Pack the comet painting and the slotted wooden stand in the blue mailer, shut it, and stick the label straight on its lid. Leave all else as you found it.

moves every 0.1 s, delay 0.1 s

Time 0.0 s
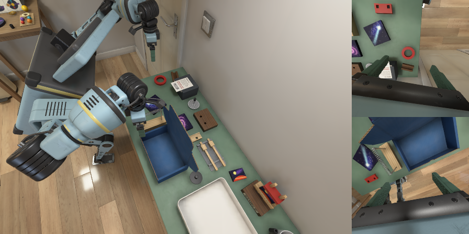C558 R471655336500600499522499402110e414615287 L474649442501600500479500598110e420622490

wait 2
R500500499
R499499496501501500500
R498499494501503500500
R497499492501504499500
R496499490501504499500e491503493
R495499488502504500500e489503492
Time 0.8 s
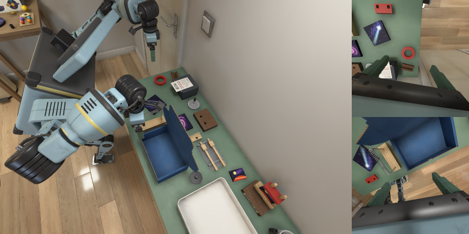C558 R470654333500600501517501402110e411616284 L474649442501600500479500598110e420622490

R494499487503505500500e488505491
R494500486503506499500e488507489
R493500484503507499500e487509488
R492501484504507500500e486510488
R491502484505507500500e486513487
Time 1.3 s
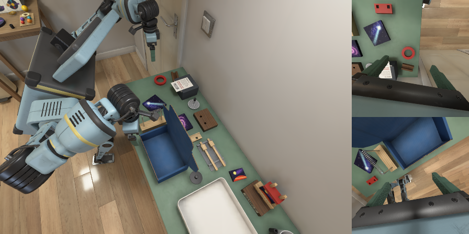C558 R467654325502600506506506400110e404621278 L474649442501600500479500598110e420622490

R491503484505507500500e486515486
R491505484506507500500e487517486
R491507486506507501500e488519486
R491508488507506501500e489520487
R491509489507506501500e490523487
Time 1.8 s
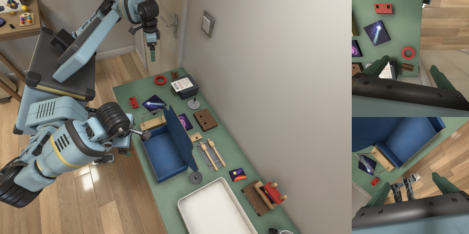C558 R462657316503598519492519402110e397631270 L474649442501600500479500598110e420622490

R491510492507505501500e493526487
R492511495508504502500e495527488
R493511498508503502500e497526490
R494512501508502502500
R495512505507501503500
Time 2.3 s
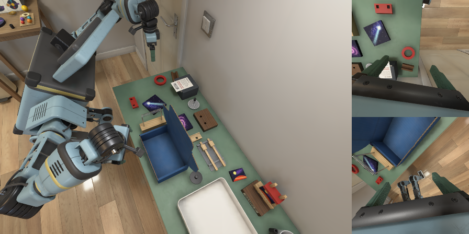C558 R458663314502595532485532406110e395646264 L474649442501600500479500598110e420622490

R496512508507500503500e507525495
R497511511507499503500e511528496
R498510514506498502500e514527498
R499509518505497502500e517523500
R499507520504496502500e521519502
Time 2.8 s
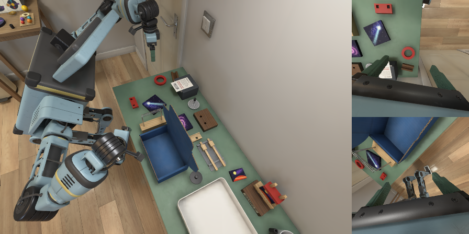C558 R456669320497590544484543411110e402660262 L474649442501600500479500598110e420622490

R499505522503495502500e522518504
R498503523502494502500e524516506
R498501524501493501500e525511507 Le500498500
R498500525500493501500e525506509 Le500500499
R497499525499493500500e526503510
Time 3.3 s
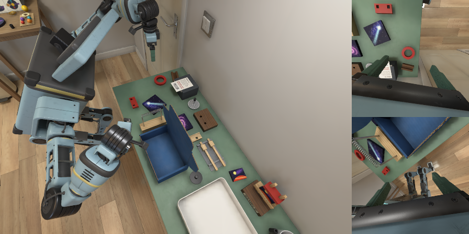C558 R455671334488588546494545411110e415667266 L474649442501600500479500598110e420621490

R496497525498493500500e526500511
R495496524496493499500e525495512
R495496523495493498500e523492512
R495496521495494498500e522491513
R494495520494494498500e521489513
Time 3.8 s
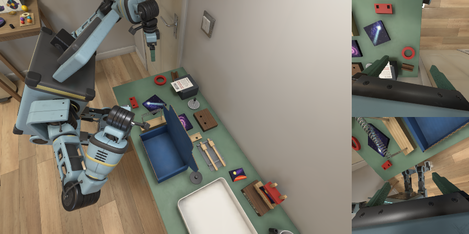C558 R452669347485592537507538408110e428664273 L474649442501600500479500598110e420622490

R493495518493495498500e519485513
R493495516492495497500e516482513 Le500500500
R494495514492496496500e514483513
R494496513493497496500e511481513
R494496512493497497500e509482511
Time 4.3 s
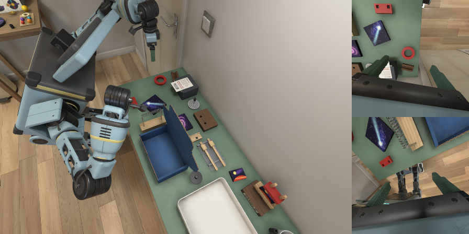C558 R448666355488597522517524404110e437655281 L474649442501600500479500598110e420622490

R494496510493497497500e508481512
R495497508493498496500e506482511
R495497506493499496500e504483509
R495497505493499496500e505486509
R496497504494499497500e502485508
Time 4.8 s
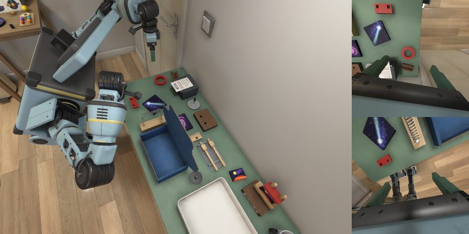C558 R445664359494599510521511403110e440645287 L474649442501600500479500598110e420621490

R497498504495499497500e502488507
R498498503496500498500e502490507
R498499502497500498500
R498499501498500498500
R499499501498500499500e499494502
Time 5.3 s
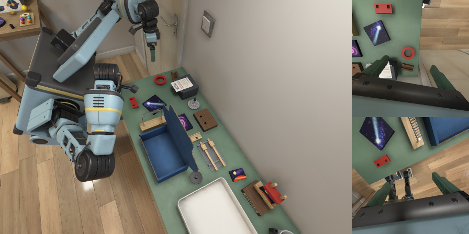C558 R444663361500600501522501402110e441640290 L474649442501600500479500598110e420622490

hold
hold
hold
R517504516500510500500 L515511505500486500488
R534508531500520500500 L529522509500472500477
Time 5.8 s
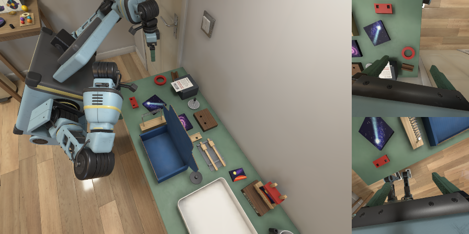C558 R446664363500600500516500401110e442639293 L476651442501600501471500596102e421622490

R542510538500524500500 L536528512500468501500
R541511537500525500500 L535526511500468500487
R540513536500525500500e518494533 L533526510500468499500
R539517535501525500500 L532527510500468499491
R535526532501527499500 L530530509500467500500
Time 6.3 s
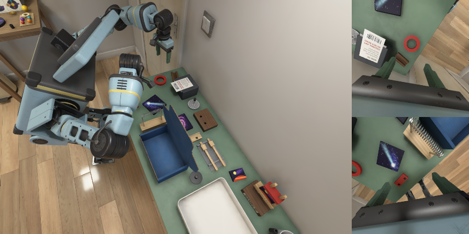C558 R468671384499600500470500405110e453636311 L495665449500600500421500561066e428631482

R530537527500528499500 L526533508500468500500
R523545520500527500500 L523535507501468500500
R517547515500524500500 L520536506501468500500
R510534508501516500500e506511506 L516539505500468499500
R505518504501509499500 L513538504500469499500
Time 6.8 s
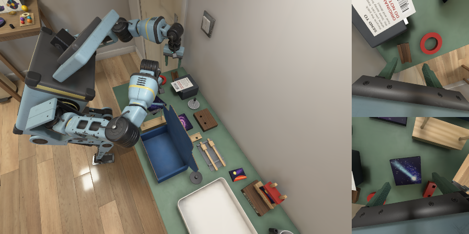C558 R478691394499600499434499425110e459643320 L506683452500600500400500510066e434643475

R501506502 L509527503500478500500
L505514501500489500500
R500500500500500500500
R500500500 L500501501
hold
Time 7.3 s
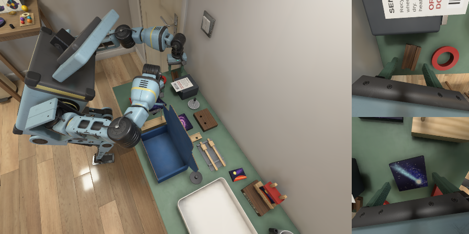C558 R479694395500600500430500429110e459644320 L510693454500600500402500482066e436648474

hold
R501509501 L500507500
R501518501 L501513500501501500497
R501525501 L501516501
R501525500 L500516500500500500497
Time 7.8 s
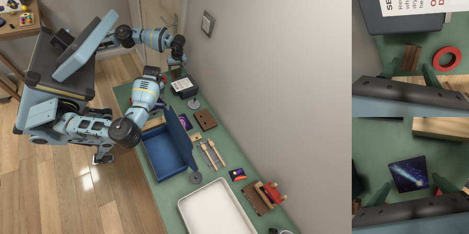C558 R479699395500600500430500429110e460647320 L510697454500600501402500483063e436650475

R500516500 L500516500
R500505500 L500515500500500500497
L500509500
L500503500500500500497
hold
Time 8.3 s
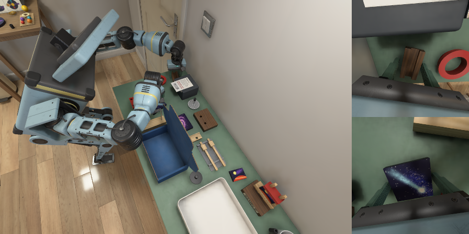C558 R479705395500600500430500429110e460649320 L510704454500600501402500482054e436652477

R500500500500500500497 L500499500500500500497
hold
L500500500500500500497
R500500500500500500497
L500500500500500500497
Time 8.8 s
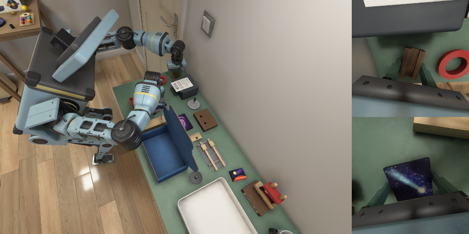C558 R479705395500600500430500429104e460649320 L510703454500600501402500482048e436652477

R500500500500500500497
L500500500500500500497
R500500500500500500497
hold
hold
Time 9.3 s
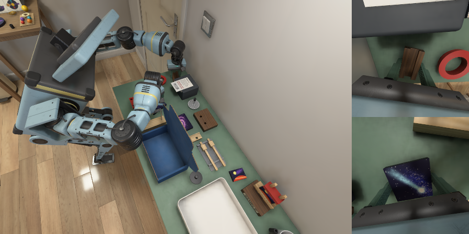C558 R479705395500600500430500429100e460649320 L510703454500600501402500482044e436652477

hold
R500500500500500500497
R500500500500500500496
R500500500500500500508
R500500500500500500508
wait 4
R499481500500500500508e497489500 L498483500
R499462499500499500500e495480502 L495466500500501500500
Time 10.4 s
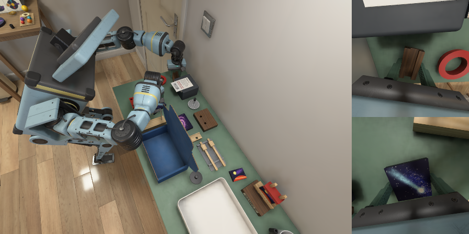C558 R479704395500600500430500429096e460647320 L510703454500600501402500482044e436651477

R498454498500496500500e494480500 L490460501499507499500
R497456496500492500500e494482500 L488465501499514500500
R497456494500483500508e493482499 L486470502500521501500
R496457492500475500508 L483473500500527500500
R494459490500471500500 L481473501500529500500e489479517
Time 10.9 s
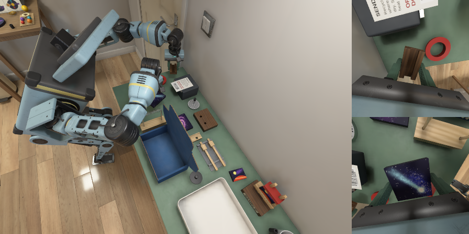C558 R478679393500600500445500416098e456637320 L504684454500600500400500508044e432640483

R492462488499471500500 L480474502500529500500
R489468483499471500500 L479475501500529500500
R487475478500471500508 L478477501500530501500
R484482472500471500500 L476479501500530501500
R482488470500472499500 L475480502499529501500
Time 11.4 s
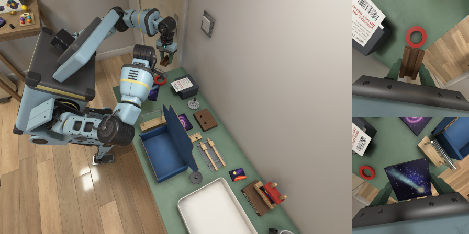C558 R472661382500600500503500400097e453635313 L491669455500600501424500565044e425632493

R486494478500481500500e491502480 L473482502499529500500
R493498488499490500500 L472484502500529500500
R498500496 L472485502500529501500
R499500499500499500508 L473487502500528501500
R500500500 L481491501500519500500e490495511
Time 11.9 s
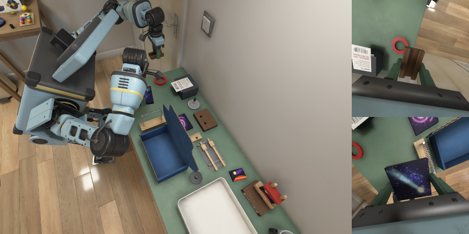C558 R468659375500600500522500403096e450636307 L477661455500600500464500593044e418628503

L489495501500510501500
L496498501500504501500
hold
hold
L500500499
hold
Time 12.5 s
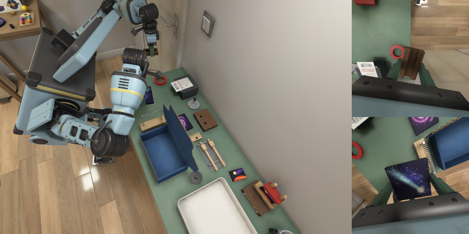C558 R468659375500600500522500403095e450636307 L473659456500600501478499598044e417627504

hold
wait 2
B499498501
B499495501
B498492502
B497490502
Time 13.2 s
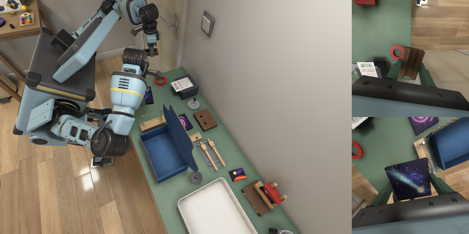C558 R468659374500600500523500403096e451636305 L472659455500600500478500597044e416627503

B497488503
B496485503
B495483504
B495481505
B495479505
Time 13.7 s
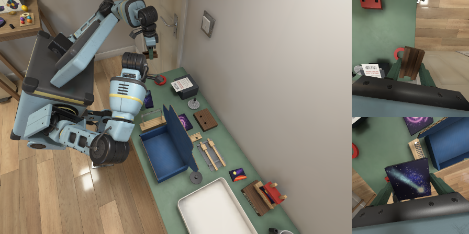C558 R468659367500600500524500403096e452636298 L471659447500600501476499597044e415627495

B494476505
B493474506
B493472507
B492471507
B492469507
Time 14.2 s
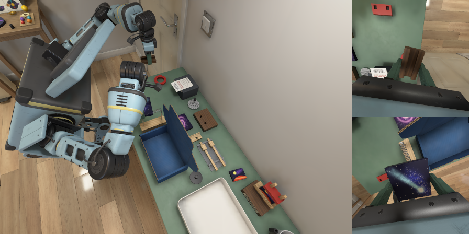C558 R468659355500600500526500404096e454636286 L470659435500600501474500596044e412627481

B491468507
B491466508
B491465508
B491464509
B490463509
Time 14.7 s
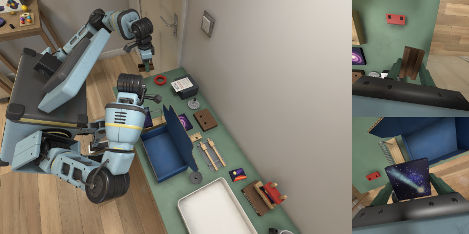C558 R469659339500600500529500404096e456636270 L468659419500600501471499596044e409627464

B490462509
B490461509
B490460509
B490460509
B490461509
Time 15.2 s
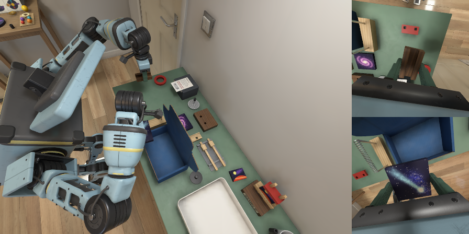C558 R471659323500600500532500405096e460636251 L467659403500600501468499595044e406627444

B489461510
B489461509
B490461509
B490461509
B490461509
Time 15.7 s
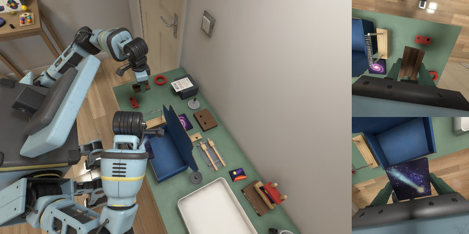C558 R473659303500600500536500407096e465636233 L466659383500600501464499593044e404627424

B490462509
B491463509
B491465508
B491466508
B491467508
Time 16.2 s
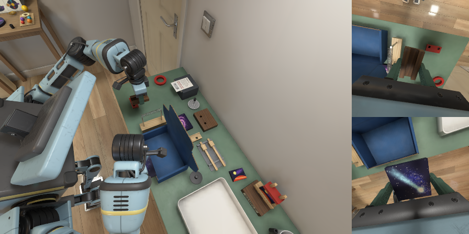C558 R475659288500600500539500408096e470636217 L466659368500600501461499592044e402627405

B492469507
B492471507
B493472507
B493474506
B494476505
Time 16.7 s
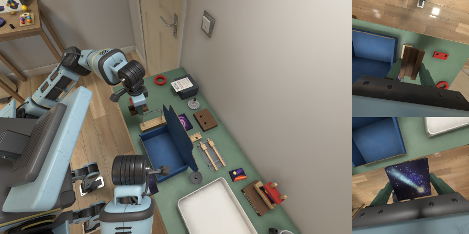C558 R477659275500600500541500409096e474636203 L466659355500600501459499591044e402627390

B494478505
B495480505
B495482504
B496485504
B496487503
